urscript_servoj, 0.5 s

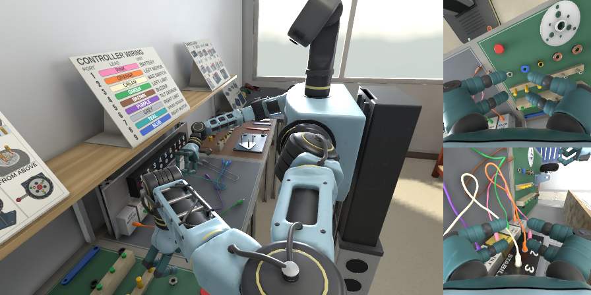R joints 58 47 -75 85 135 -52 -83, 505 -66 156, 0 90 -44, 2 44 90, 25, tips 19 -21 109, 19 21 109, -19 21 109, -19 -22 109. L joints 109 94 -116 135 84 -86 -71, 329 329 171, 0 0 -100, 38 92 0, 26, tips 19 21 109, 19 -21 109, -19 -21 109, -19 21 109. Torso joints 738. Base. Camera 99 666 660, 28 -85 -44, -96 -29 -4
servoj([1.0065, 0.8282, -1.3104, 1.4786, 2.3605, -0.9103, -1.4495]) # right
rq_move(197) # right
set_thumb([0.019, -0.021, 0.109]) # right
set_index([0.019, 0.021, 0.109]) # right
set_middle([-0.019, 0.021, 0.109]) # right
set_ring([-0.019, -0.022, 0.109]) # right
servoj([1.9007, 1.6367, -2.0201, 2.3608, 1.4701, -1.4954, -1.2334]) # left
rq_move(195) # left
set_thumb([0.019, 0.021, 0.109]) # left
set_index([0.019, -0.021, 0.109]) # left
set_middle([-0.019, -0.021, 0.109]) # left
set_ring([-0.019, 0.021, 0.109]) # left
set_torso([0.738])
set_base([0.000, 0.000, 0.0000])

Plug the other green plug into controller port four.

servoj([1.3561, 1.0676, -1.6813, 2.0885, 1.8242, -0.7688, 0.0441]) # right
set_middle([-0.019, 0.021, 0.110]) # right
servoj([1.9016, 1.6334, -2.0192, 2.3588, 1.4717, -1.4967, -1.2326]) # left
rq_move(194) # left
set_middle([-0.019, -0.020, 0.109]) # left
set_base([0.000, 0.000, 0.0001])
